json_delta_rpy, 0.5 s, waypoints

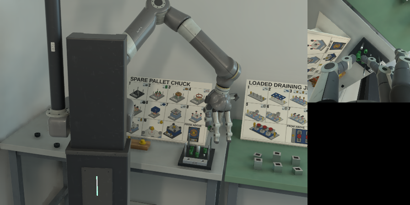R 194 -443 890, 17 16 -97, -89 -41 -22, 11, tips 0 -19 176, 30 108 170, 0 15 178, -30 105 171. Base. Camera -1437 -229 1575, 94 2 -34, 3 -100 3

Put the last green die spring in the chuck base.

{"arm": {"position": {"x": -43.8, "y": 18.5, "z": -39.8}, "rotation": {"roll": 4.6, "pitch": 13.6, "yaw": -47.6}, "grip": 0.00, "thumb": {"thumb_x": 0.0, "thumb_y": 3.0, "thumb_z": -0.6}, "index": {"index_x": 0.0, "index_y": -0.1, "index_z": 0.1}, "middle": {"middle_x": 0.0, "middle_y": -6.2, "middle_z": -2.1}, "ring": {"ring_x": 0.0, "ring_y": 0.6, "ring_z": -0.3}}, "base": {"forward": 0.1, "left": 0.0, "turn_left": 0.0}}
